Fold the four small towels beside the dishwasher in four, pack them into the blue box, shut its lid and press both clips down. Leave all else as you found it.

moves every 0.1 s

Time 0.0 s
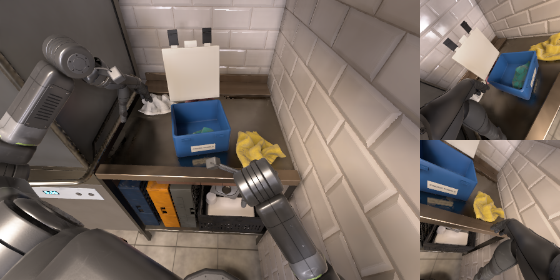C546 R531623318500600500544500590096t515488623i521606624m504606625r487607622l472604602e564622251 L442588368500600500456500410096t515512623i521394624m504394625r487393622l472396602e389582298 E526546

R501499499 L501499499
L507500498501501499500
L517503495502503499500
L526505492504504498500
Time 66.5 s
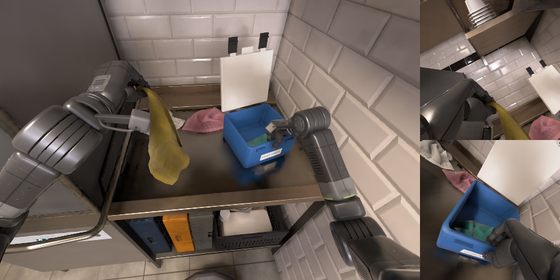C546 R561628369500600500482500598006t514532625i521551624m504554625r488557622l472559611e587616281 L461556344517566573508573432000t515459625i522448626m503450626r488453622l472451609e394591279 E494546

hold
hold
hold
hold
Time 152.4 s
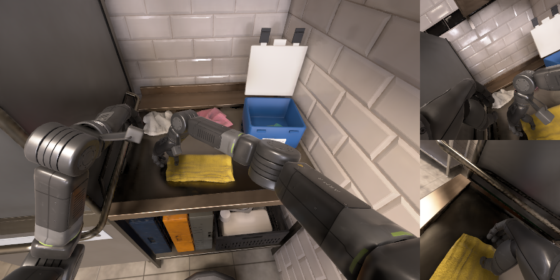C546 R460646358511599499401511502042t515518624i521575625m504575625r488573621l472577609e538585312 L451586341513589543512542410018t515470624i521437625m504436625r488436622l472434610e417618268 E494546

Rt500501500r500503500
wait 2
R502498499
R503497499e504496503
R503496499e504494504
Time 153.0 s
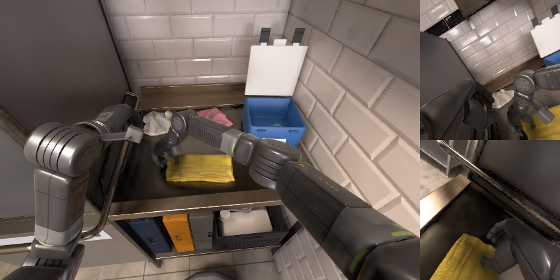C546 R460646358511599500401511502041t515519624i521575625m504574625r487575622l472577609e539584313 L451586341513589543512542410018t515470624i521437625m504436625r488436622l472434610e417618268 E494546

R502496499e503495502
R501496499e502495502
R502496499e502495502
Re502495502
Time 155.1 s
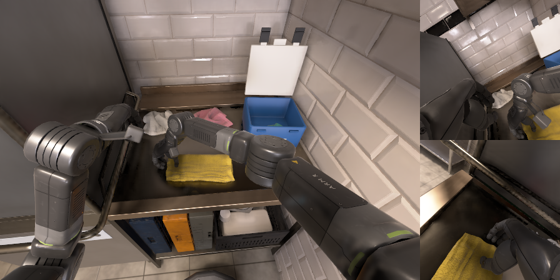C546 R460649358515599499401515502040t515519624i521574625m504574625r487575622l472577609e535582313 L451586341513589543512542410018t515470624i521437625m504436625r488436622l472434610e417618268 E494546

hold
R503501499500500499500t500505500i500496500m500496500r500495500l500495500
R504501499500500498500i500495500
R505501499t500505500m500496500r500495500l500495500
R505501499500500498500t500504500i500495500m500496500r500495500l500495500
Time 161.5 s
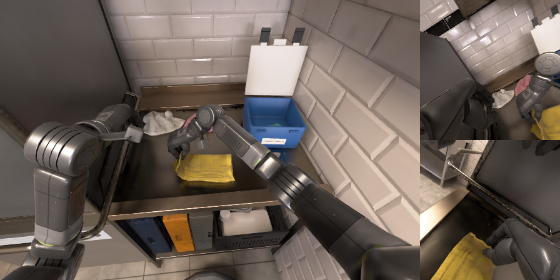C546 R473635358492600500400492502000t516537625i521550625m505552626r487547622l473549609e553601306 L451586341513589543512542410018t515470624i521437625m504436625r488436622l472434610e417618268 E494546

R523496498500500506500
R524495498500500507500
R524496499500500507500
R523497499500500507500
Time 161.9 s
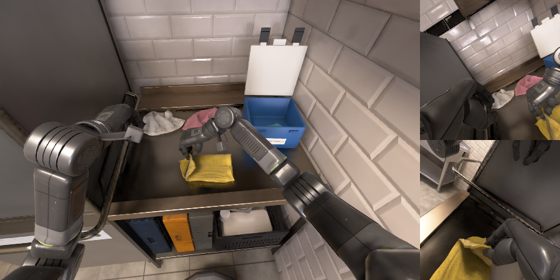C546 R483634358482598500402482502000t516537625i521550625m505552626r487547622l473549609e562605302 L451586341513589543512542410018t515470624i521437625m504436625r488436622l472434610e416618268 E494546

R523499499500500507500
R523501499500500506500
R523502499500500506500
R523503498500500506500
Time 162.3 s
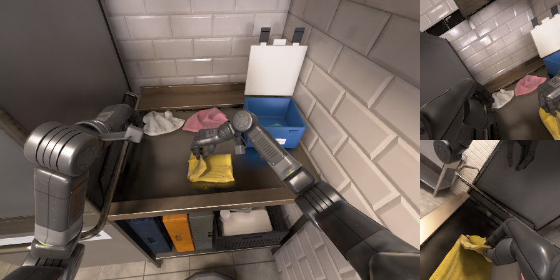C546 R492634358472596501404472502000t516537625i521550625m505552626r487547622l473549609e570608298 L451586341513589543512542410018t515470624i521437625m504436625r488436622l472434610e416618268 E494546

R523503498500500506500
R523503499500500506500
R522505499500500506500
R522506499500500506500
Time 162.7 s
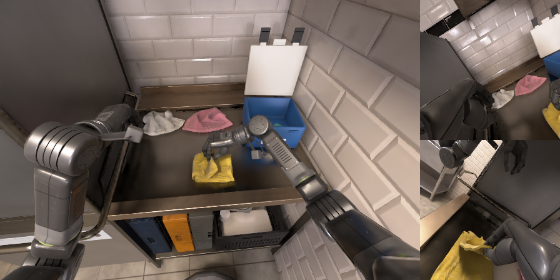C546 R502636357463593501407463502000t516537625i521550625m505552626r487547622l473549609e576611293 L451586341513589543512542410018t515470624i521437625m504436625r488436622l472434610e416618268 E494546

R521506499500500505500
R521508499500500504500
R520509499500499504500
R520509499500500503500
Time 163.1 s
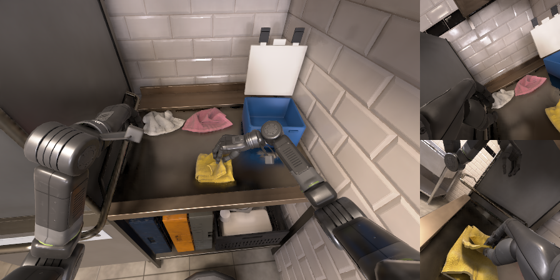C546 R510640357457590501410457501000t516537625i521550625m505552627r487547622l473549609e580613290 L451586341513589543512542410018t515470624i521437625m504436625r488436622l472434610e416618268 E494546

R518507499500500503500
R513505498
R507502498500500501500
hold
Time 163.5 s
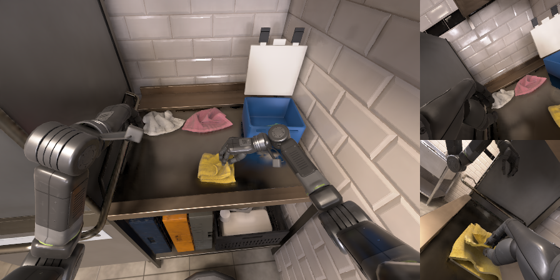C546 R515642357455589501411455502000t516537625i521550625m505552627r487547622l473549609e583614288 L451586341513589543512542410018t515470624i521437625m504436625r488436622l472434610e416618268 E494546

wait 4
R499499499
hold
R499499499
hold
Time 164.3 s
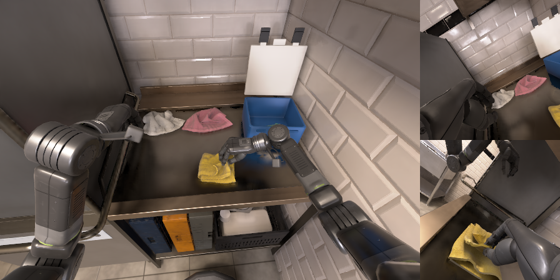C546 R515642357455589501411455502000t516537625i521550625m505552627r487547622l473549609e583614288 L451586341513589543512542410018t515470624i521437625m504436625r488436622l472434610e416618268 E494546

hold
R503501497500500504500
R506503496500500508500
R508505495500500509500
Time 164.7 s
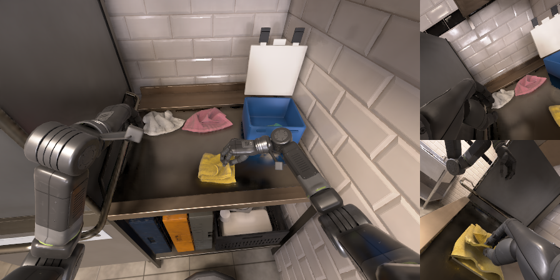C546 R516643356448586501414448502000t515537625i521550625m505552627r487547622l473549609e583615286 L451586341513589543512542410018t515470624i521437625m504436625r488436622l472434610e416618268 E494546

R508505495500500509500
hold
R501500499500500502500
hold
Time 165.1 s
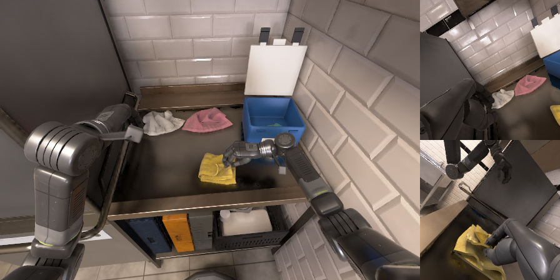C546 R518645356442582501418442502000t515537625i521550625m505552627r487547622l473549609e582616284 L451586341513589543512542410018t515470624i521437625m504436625r488436622l472434610e416618268 E494546

hold
Rt504537481r500501500
R500497498t503528487i499487494m499493495r500504500l499504500
R500496498t501509496i500502499m499503498r499514502l499509500
R500497499t499495500i499512501m499510499r500515500l499517501
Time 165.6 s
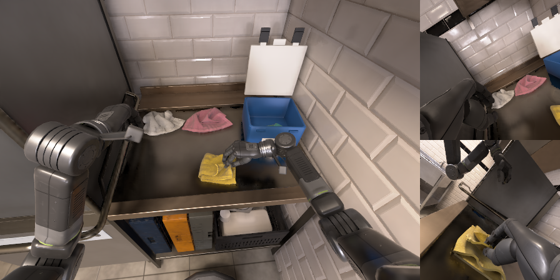C546 R518644356443582501418443502000t516538624i523551626m504553626r487551622l472552609e583616284 L451586341513589543512542410018t515470624i521437625m504436625r488436622l472434610e416618268 E494546

Rt499491500i499511499m500511499l500512500
Rt499489501i498512499m500509500r501506499
Rt500494501i500505500m500504500l501503499
Rt500499500i500502500m501500500
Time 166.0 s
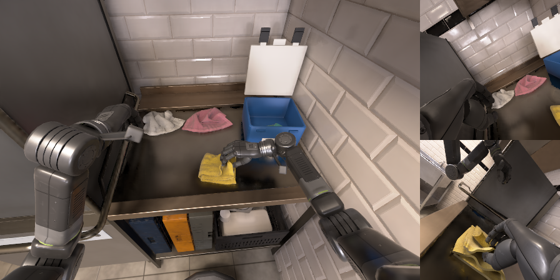C546 R518644356443582501418443502021t515529624i521565625m504565625r488563622l472564609e583616284 L451586341513589543512542410018t515470624i521437625m504436625r488436622l472434610e416618268 E494546

Rm500499500
Ri500499500m500499500
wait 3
R505498499501500499500
R511497499501500497500
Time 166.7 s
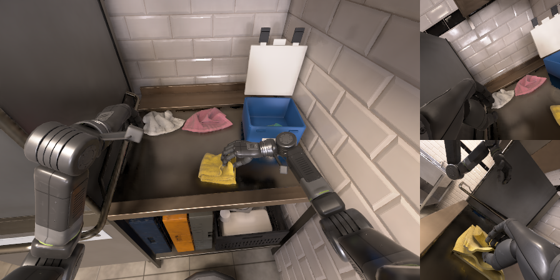C546 R519644356443582501418443501019t515530624i521564626m504564625r488564622l473566609e583616284 L451586341513589543512542410018t515470624i521437625m504436625r488436622l472434610e416618268 E494546

R517496499500500496500
R520495498499500496500
R518491498499502494500
R515488499500504491500
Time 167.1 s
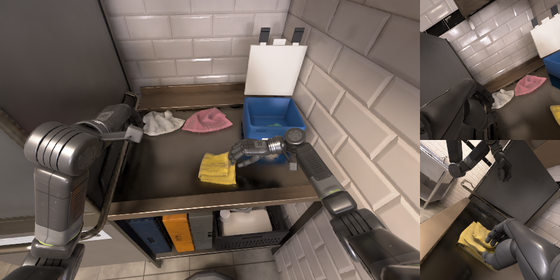C546 R527641355451587501413451504019t515530624i521564625m504564625r488564622l473566609e588614283 L451586341513589543512542410018t515470624i521437625m504436625r488436622l472434610e416618268 E494546

R512483499499507489500e521491496
R509480498499509489500e522490496
R507478498499509489500
R506479498499509489500
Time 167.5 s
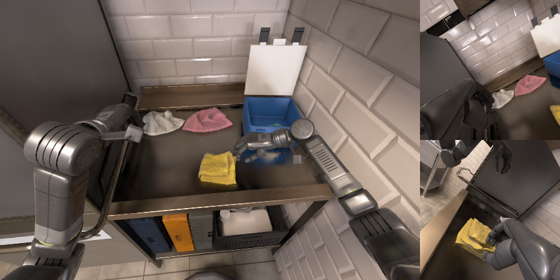C546 R532633355467594505407466516019t515530624i521564625m504564625r488564622l473566609e597610282 L451586341513589543512542410018t515470624i521437625m504436625r488436622l472434610e416618268 E494546

R505484499499507491500
R503489499499504494500
R502494499499502497500
hold
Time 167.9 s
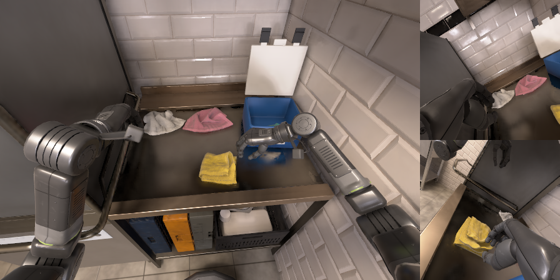C546 R534629355475597506406474522019t515530624i521564625m504564625r488564622l473566609e601607283 L451586341513589543512542410018t515470624i521437625m504436625r488436622l472434610e417618268 E494546

hold
hold
Re491507499
Re481515498
Re476518498
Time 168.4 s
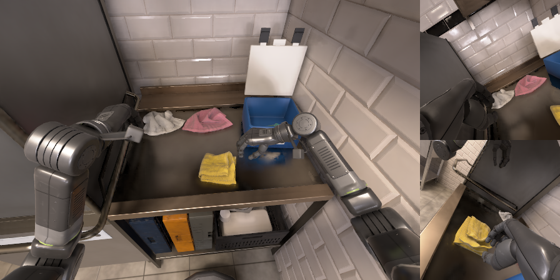C546 R534630355474597506406474522019t515530624i521564625m504564625r488564622l473566609e596610282 L451586341513589543512542410018t515470624i521437625m504436625r488436622l472434610e416618268 E494546

Re475517499
Re477514500
hold
hold
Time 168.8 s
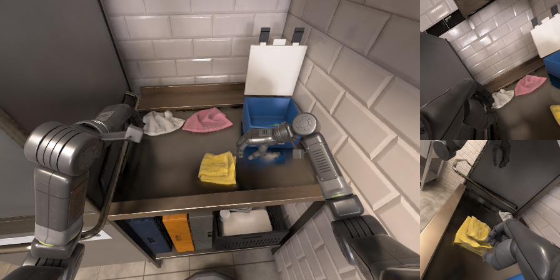C546 R534630355474596505406474522019t515530624i521564625m504564625r488564622l473566609e588616281 L451586341513589543512542410018t515470624i521437625m504436625r488436622l472434610e416618268 E494546

hold
R500498500t500499500i500501500m500501500r500501499l500501500
R502494502500504499500t500494500i500506500m500506500r500507499l500506500
R504489505500508498500t500491500i500509500m500509500r500509500l500509500
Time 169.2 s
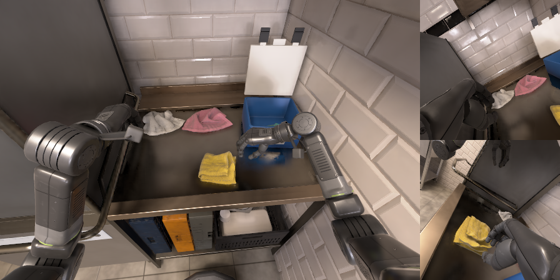C546 R534629356475597506406474524022t515529624i521565625m504565625r488565621l473568609e588615281 L451586341513589543512542410018t515470624i521437625m504436625r488436622l472434610e416618268 E494546

R506484508499511498500i500507500l500507500
R507481510499514498500t500496500
R507480510499515497500m500501500e500497505
R508480511499515497500
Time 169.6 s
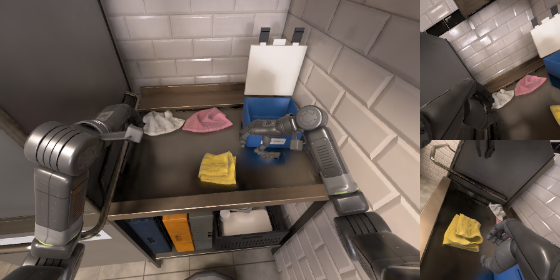C546 R538622360480598509412478542036t515521624i521572626m504573625r488572622l473574609e589614283 L451586341513589543512542410018t515470624i521437625m504436625r488436622l472434610e416618268 E494546

R508481511499515498500
R509482512499515498500
R511485513499514497500
R513487515498515498500
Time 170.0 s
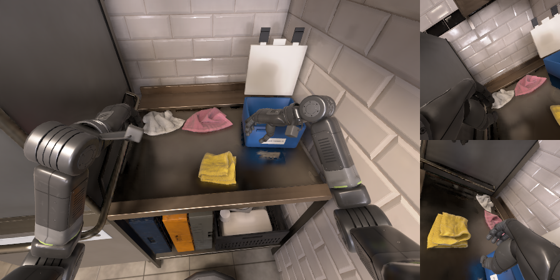C546 R542614366486598511423482561036t515521624i521572626m504573625r488572622l473574609e590611287 L451586341513589543512542410018t515470624i521437625m504436625r488436622l472434610e416618268 E494546

R515492517498515498500
R516494518498515498500
R517495519498515498500
R517495519498515499500
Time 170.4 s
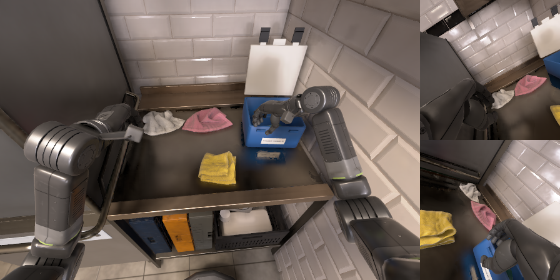C546 R549612375491599510439487578036t515521624i521572626m504573625r488572622l473574609e589608290 L451586341513589543512542410018t515470624i521437625m504436625r488436622l472434610e416618268 E494546

R517496519498514499500
R517496520498514498500
R517496520499515498500
R518496519499515498500
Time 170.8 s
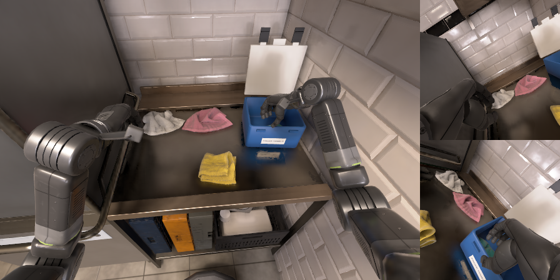C546 R557610384495600508458491590036t515521624i521572626m504573625r488572622l473574609e588604295 L451586341513589543512542410018t515470624i521437625m504436625r488436622l472434610e416618268 E494546

R518497519498515498500
R518498520498515498500
R518503521498514499500
R519509523498513499500
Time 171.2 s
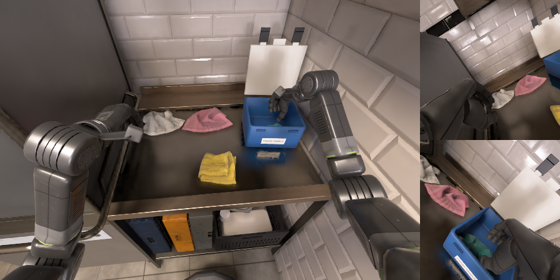C546 R566611393498600505479495598036t515521624i521572626m504573625r488572622l473575609e586599300 L451586341513589543512542410018t515470624i521437625m504436625r488436622l472434610e416618268 E494546

R520515524497513499500
R520518524497512499500
R516515519498509499500
R510511513499506499500
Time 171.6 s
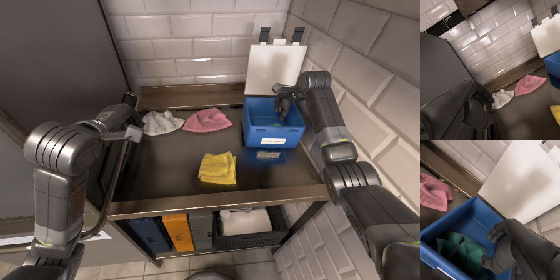C546 R574618403499600500496500600036t515521624i521572626m504573625r488572622l473575609e582593305 L451586341513589543512542410018t515470624i521437625m504436625r488436622l472434610e416618268 E494546

R505505505
R501500500
hold
hold
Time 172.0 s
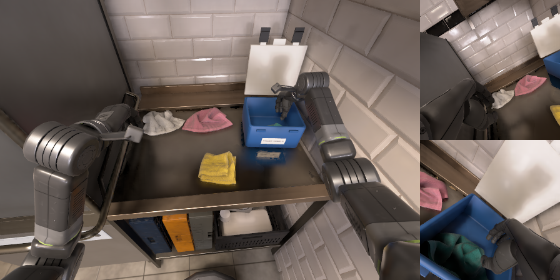C546 R575620405500600500498500600036t515521624i521572626m504573625r488572622l473575609e582593306 L451586341513589543512542410018t515470624i521437625m504436625r488436622l472434610e416618268 E494546

R500505499
R500512499
R499519499
R499522499
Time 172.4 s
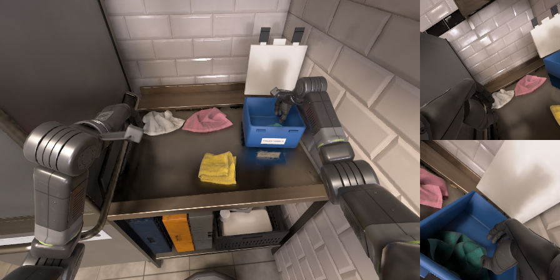C546 R576625405500600500498500600036t515521624i521572626m504573625r488572622l473575609e581594305 L451586341513589543512542410018t515470624i521437625m504436625r488436622l472434610e416618268 E494546

R500524498
R500522498
R500518498
R499510499
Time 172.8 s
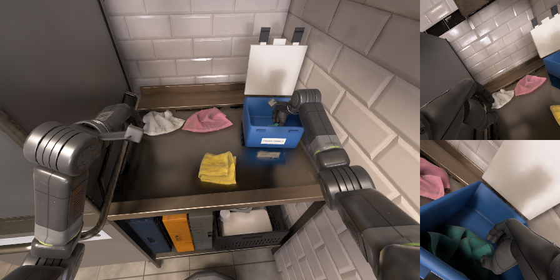C546 R576635405500600500498500600036t515521624i521572626m504573625r488572622l473575609e580597304 L451586341513589543512542410018t515470624i521437625m504436625r488436622l472434610e416618268 E494546

R500505499
hold
hold
hold
Rt500505500i500494500m500495500r500494500l500495500
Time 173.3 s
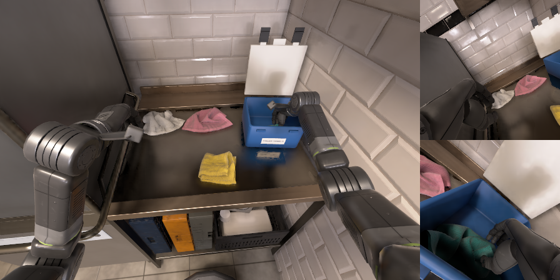C546 R576637405500600500498500600036t515521624i521572626m504572625r488572622l473574609e580598303 L451586341513589543512542410018t515470624i521437625m504436625r488436622l472434610e416618268 E494546

hold
Rt500505500i500494500m500495500r500494500l500495500
Rt500504500i500494500m500495500r500494500l500495500
Rt500504500i500494500m500495500r500494500l500495500
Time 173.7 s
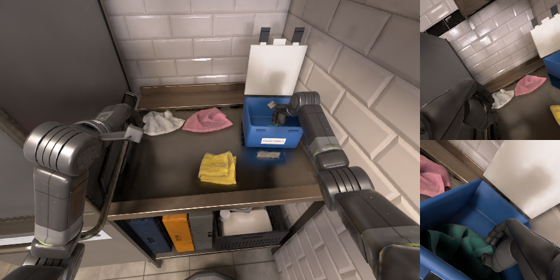C546 R576637405500600500498500600023t515527624i521564626m504566625r488564622l473568609e580598303 L451586341513589543512542410018t515470624i521437625m504436625r488436622l472434610e416618268 E494546

Rt500504500i500494500m500495500r500494500l500495500
Rt500505500i500494500m500495500r500494500l500495500
Rt500505500i500494500m500495500r500494500l500495500
Rt500505500i500494500m500495500r500494500l500495500
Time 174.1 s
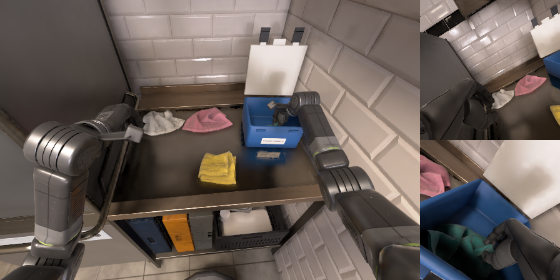C546 R576637405500600500498500600012t515532625i521557626m504560626r488557622l473561609e580598303 L451586341513589543512542410018t515470624i521437625m504436625r488436622l472434610e416618268 E494546

Rt500505500i500493500m500495500r500494500l500495500
Rt500506500i500493499m500494500r500494500l500495500
Rt500507500i500491498m500494500r500494499l500495500
Rt500508500m500494500r500495499l500495500
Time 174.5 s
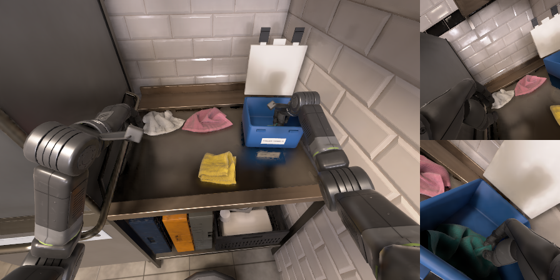C546 R576637405500600500498500600005t515534626i522553626m504554626r488550622l473555609e580598303 L451586341513589543512542410018t515470624i521437625m504436625r488436622l472434610e416618268 E494546

Rt500504499m500494499l500495500
Rt500506498i499496499r500498500l500495500
Rt502522493i498489496m501495497l500496500
Rt504535486i497483493m501492496
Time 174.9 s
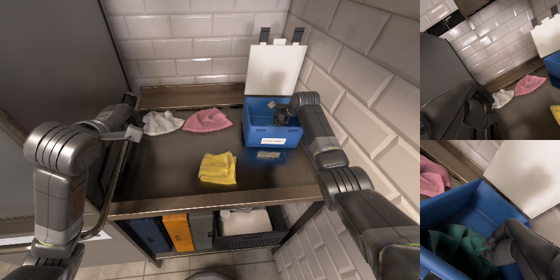C546 R576637405500600500498500600002t514534626i521551626m504551626r488547621l473550609e580598303 L451586341513589543512542410018t515470624i521437625m504436625r488436622l472434610e416618268 E494546

Rt506544478i497478489m501490494
hold
R499498498t505542479m501489494
Rt505541479
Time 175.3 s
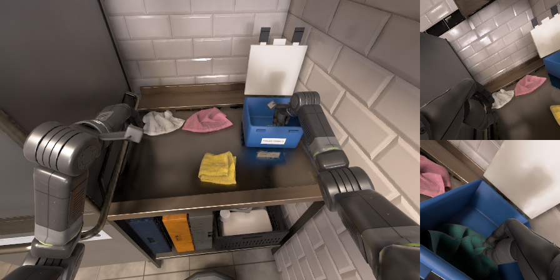C546 R576636405500600500498500600000t515538625i522551626m503551626r488547621l473549609e580598303 L451586341513589543512542410018t515470624i521437625m504436625r488436622l472434610e416618268 E494546

R500499498i496477489
R500499498
R500499498
R500498497
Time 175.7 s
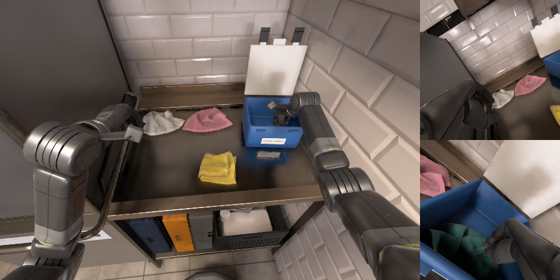C546 R576637404500600500498500600000t514538625i522551626m503551626r488547621l473549609e581598303 L451586341513589543512542410018t515470624i521437625m504436625r488436622l472434610e416618268 E494546

hold
hold
R499499498
hold
hold
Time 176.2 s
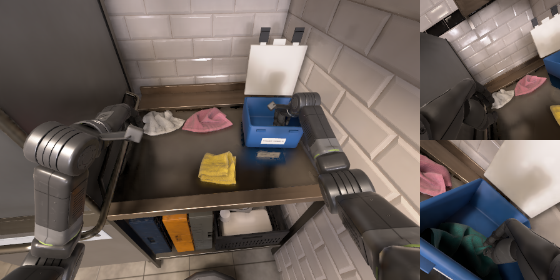C546 R576636404500600500498500600000t514538625i522551626m503551626r488547621l473549609e581599302 L451586341513589543512542410018t515470624i521437625m504436625r488436622l472434610e416618268 E494546

hold
hold
R499494499
R499488499
R499483499
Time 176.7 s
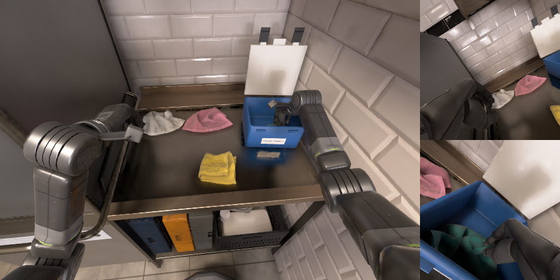C546 R576634404500600500498500600000t514538625i522551626m503551626r488547621l473549609e581598303 L451586341513589543512542410018t515470624i521437625m504436625r488436622l472434610e416618268 E494546

R498480498
R497479498
R498481499
R498485499
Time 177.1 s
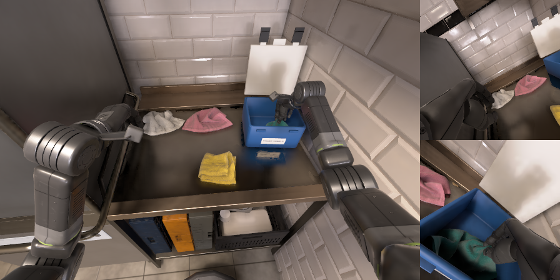C546 R575626404500600500498500600000t514538625i522551626m503551626r488547621l473549609e582596304 L451586341513589543512542410018t515470624i521437625m504436625r488436622l472434610e416618268 E494546

R499489499
R499494499
hold
hold
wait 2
